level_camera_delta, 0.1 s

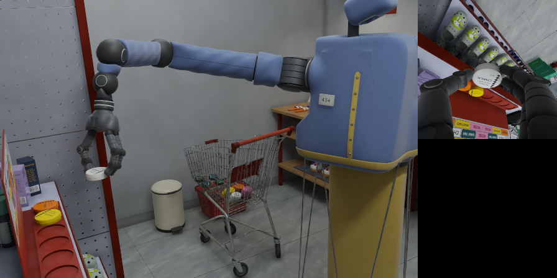R -361 395 1107, -12 94 -33, 93 -1 -36, 57, tips 0 -41 176, 15 34 178, -15 42 178. Base. Camera 1589, -2 28 96, 100 6 0

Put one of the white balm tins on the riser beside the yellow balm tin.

R463494453500500502485t500512498i500492499m500489499 B500500500
